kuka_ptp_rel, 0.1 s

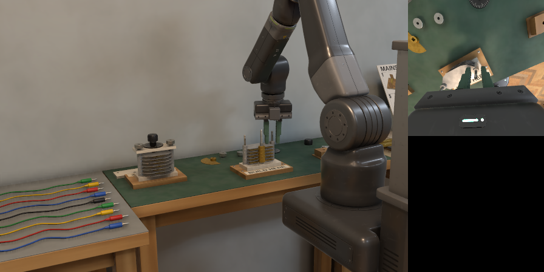R joints -5 34 106 -5 35 32, 485 -37 92, 9 -4 -99, -38 -92 0, 23. Torso joints 513. Base. Camera -826 749 494, 89 -38 -25, -40 -92 -3

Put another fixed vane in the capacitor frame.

GRIP(25.9)
